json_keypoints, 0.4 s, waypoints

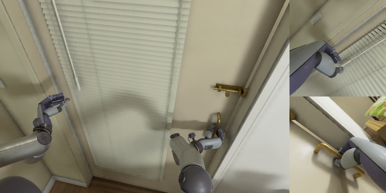R 746 -243 1003, 100 4 -1, 4 -100 1, 0, tips 15 48 135, 23 55 138, 6 53 137, -12 52 134. L 439 403 1191, 98 -18 0, -18 -98 0, 22, tips 17 -32 136, 24 -71 138, 5 -71 137, -14 -71 134. Camera 39 -173 1776, 66 31 -68, 43 -90 1
{"right": {"points": [626.6, -248.0, 1003.9, 746.0, -232.8, 1002.6, 746.9, -252.8, 1002.9], "thumb": [15.5, 48.0, 135.2], "index": [22.7, 55.1, 137.9], "middle": [5.5, 53.4, 136.9], "ring": [-11.9, 52.3, 133.7]}, "left": {"points": [321.2, 424.9, 1191.0, 435.5, 382.8, 1190.9, 443.0, 423.9, 1191.0], "thumb": [16.5, -32.4, 136.3], "index": [24.2, -70.5, 138.0], "middle": [5.5, -70.8, 137.4], "ring": [-13.6, -71.1, 133.5]}}

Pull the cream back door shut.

{"right": {"points": [620.8, -250.7, 1004.9, 740.2, -235.3, 1003.8, 741.1, -255.3, 1004.0], "thumb": [20.9, 75.9, 121.2], "index": [20.7, 35.1, 128.1], "middle": [5.5, 45.3, 132.2], "ring": [-12.2, 52.2, 133.7]}, "left": {"points": [321.6, 425.5, 1191.9, 435.8, 383.2, 1191.8, 443.4, 424.3, 1191.9], "thumb": [16.6, -32.1, 136.3], "index": [23.7, -70.6, 138.0], "middle": [5.5, -71.0, 137.3], "ring": [-13.1, -70.7, 133.5]}}
